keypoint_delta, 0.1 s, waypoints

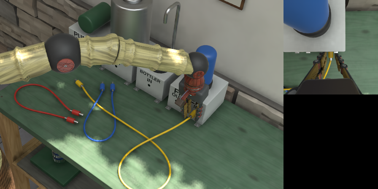R 259 1167 1080, 12 98 17, 81 0 -58, 31. Camera 1229, 5 71 71, 100 -7 0

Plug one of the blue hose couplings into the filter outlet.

R499498498497500504505501499
